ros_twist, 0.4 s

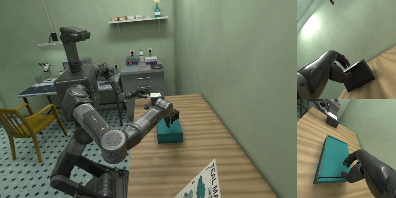R 476 -189 969, 7 10 -99, 55 83 12, 20, tips 15 29 124, 23 64 126, 6 64 126, -10 40 66, -22 39 60. L 434 333 927, 88 -10 -47, -47 5 -88, 17, tips 15 -31 125, 23 -63 126, 6 -63 125, -10 -40 66, -21 -39 59. Base. Camera 255 -999 1548, 12 89 -44, 98 -17 -8

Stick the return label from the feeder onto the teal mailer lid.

right_twist: {linear: {x: 0.000, y: 0.000, z: 0.000}, angular: {x: 0.00, y: 0.00, z: 0.00}}
right_gripper: {position: 0.020}
right_thumb: {thumb_x: 0.000, thumb_y: 0.000, thumb_z: 0.000}
right_index: {index_x: 0.000, index_y: 0.000, index_z: 0.000}
right_middle: {middle_x: 0.000, middle_y: 0.000, middle_z: 0.000}
right_ring: {ring_x: 0.000, ring_y: 0.000, ring_z: 0.000}
right_little: {little_x: 0.000, little_y: 0.000, little_z: 0.000}
left_twist: {linear: {x: 0.000, y: 0.000, z: 0.000}, angular: {x: 0.00, y: 0.00, z: 0.00}}
left_gripper: {position: 0.000}
left_thumb: {thumb_x: 0.000, thumb_y: -0.022, thumb_z: 0.000}
left_index: {index_x: 0.000, index_y: 0.020, index_z: 0.000}
left_middle: {middle_x: 0.000, middle_y: 0.017, middle_z: 0.000}
left_ring: {ring_x: 0.000, ring_y: 0.000, ring_z: 0.000}
left_little: {little_x: 0.000, little_y: 0.000, little_z: 0.000}
cmd_vel: {linear: {x: 0.000, y: 0.000}, angular: {z: 0.000}}
